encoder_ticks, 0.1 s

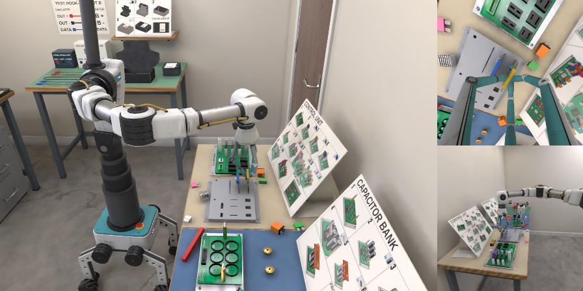R joints 102 46 -98 78 -87 84 -152, 645 -247 78, 7 1 -100, 100 6 7, 4, tips 0 -12 199, 5 4 198, -4 4 199. Torso joints 286. Base. Camera 651 -1263 799, -10 86 -51, 99 10 -2
3211,2576,934,2937,1060,3008,319,4,0,-12,199,5,4,198,-4,4,199,286,0,0,2048

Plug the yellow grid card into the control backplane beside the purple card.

3249,2551,950,2940,1082,3063,347,8,0,4,193,-8,-8,191,11,-10,190,286,0,0,2048
